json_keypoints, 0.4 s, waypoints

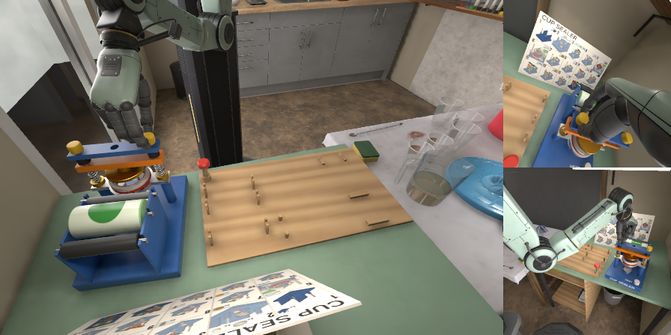R 384 -450 1034, -1 1 -100, 74 -67 -1, 12, tips 19 37 149, 31 80 151, 7 56 146, -13 51 67. Camera 851 -519 1328, -57 44 -69, 62 79 -1
{"arm": {"points": [384.2, -451.2, 1154.0, 371.6, -439.5, 1034.1, 395.5, -461.3, 1033.9], "thumb": [18.5, 36.5, 149.1], "index": [31.0, 79.7, 150.7], "middle": [7.4, 56.4, 146.3], "ring": [-13.3, 51.2, 67.4]}}

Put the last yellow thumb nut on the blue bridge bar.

{"arm": {"points": [387.4, -446.8, 1154.0, 383.1, -431.6, 1034.0, 391.2, -461.7, 1034.0], "thumb": [21.3, 38.0, 148.0], "index": [31.0, 75.8, 150.3], "middle": [8.1, 59.6, 147.4], "ring": [-13.3, 50.7, 67.7]}}
